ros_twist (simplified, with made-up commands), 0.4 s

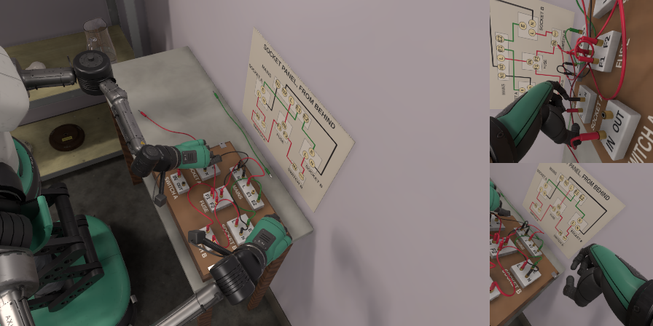R 566 -432 168, 29 13 -95, 86 40 32, 5, tips 18 32 106, 18 62 108, 6 43 74, -10 40 66, -21 39 60. L 558 -108 70, 38 52 -77, -89 43 -15, 35, tips 14 -14 112, 14 -85 113, 7 -43 74, -10 -41 63, -21 -39 59. Base. Camera 312 -644 900, 35 46 -82, 87 -48 10

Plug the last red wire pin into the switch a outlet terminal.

right_twist: {linear: {x: -0.007, y: 0.036, z: -0.003}, angular: {x: 0.01, y: 0.02, z: -0.02}}
right_gripper: {position: 0.005}
right_thumb: {thumb_x: 0.000, thumb_y: 0.000, thumb_z: 0.000}
right_index: {index_x: 0.000, index_y: 0.000, index_z: 0.000}
right_middle: {middle_x: 0.000, middle_y: 0.000, middle_z: 0.000}
right_ring: {ring_x: 0.000, ring_y: 0.000, ring_z: 0.000}
right_little: {little_x: 0.000, little_y: 0.000, little_z: 0.000}
left_twist: {linear: {x: -0.004, y: -0.009, z: 0.031}, angular: {x: 0.00, y: 0.00, z: 0.00}}
left_gripper: {position: 0.038}
left_thumb: {thumb_x: 0.002, thumb_y: -0.003, thumb_z: 0.000}
left_index: {index_x: 0.005, index_y: 0.018, index_z: 0.000}
left_middle: {middle_x: -0.001, middle_y: -0.003, middle_z: 0.000}
left_ring: {ring_x: 0.000, ring_y: 0.000, ring_z: 0.006}
left_little: {little_x: 0.000, little_y: 0.000, little_z: 0.000}
cmd_vel: {linear: {x: 0.000, y: 0.000}, angular: {z: 0.000}}
